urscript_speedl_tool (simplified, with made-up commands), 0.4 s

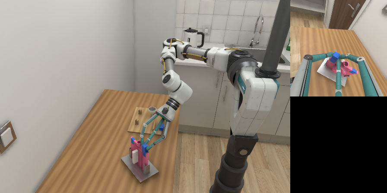R -2 715 759, -58 66 -48, -61 3 79, 14, tips 0 -27 201, 6 3 199, -5 3 199. Base. Camera 894, 0 52 85, 100 0 0

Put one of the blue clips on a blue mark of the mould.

speedl(in_tool([-0.020, 0.007, 0.017, 0.00, 0.00, 0.00]), a=5)
rq_move(255)
set_thumb([0.000, 0.000, 0.000])
set_index([0.000, 0.000, 0.000])
set_middle([0.000, 0.000, 0.000])
set_base([0.000, 0.000, 0.000])
